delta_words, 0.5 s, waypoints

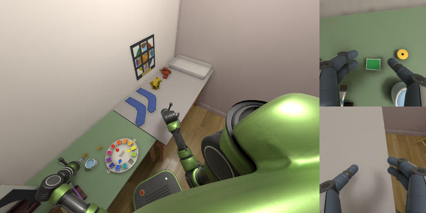R 112 729 499, 49 71 51, 83 -19 -52, 60, tips 0 -39 146, 12 38 147, -12 38 147. L -559 775 123, -55 79 27, 62 17 76, 60, tips 0 39 146, 12 -38 147, -12 -38 147. Base. Camera 1610, 0 79 61, 100 0 0

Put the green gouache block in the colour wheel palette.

R right 0 close 1t500500500i500500499m500500500 L down 24 close 26t500486500i500514500m500513500 B500500500
